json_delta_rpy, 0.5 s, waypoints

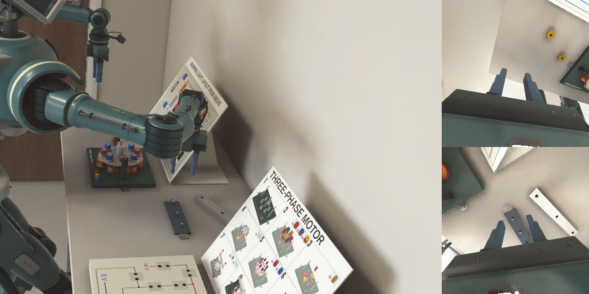R 426 -277 108, -1 1 -100, 84 -54 -1, 46. L 439 340 177, 0 0 -100, -21 -98 0, 37. Base. Camera -470 -1583 896, 56 72 -41, 82 -56 13

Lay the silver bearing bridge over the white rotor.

{"right": {"position": {"x": 73.5, "y": -114.8, "z": -49.6}, "rotation": {"roll": 0.4, "pitch": -0.1, "yaw": 35.5}}, "left": {"position": {"x": 0.3, "y": -0.3, "z": -0.1}}, "base": {"forward": -0.1, "left": 0.1, "turn_left": 0.0}}
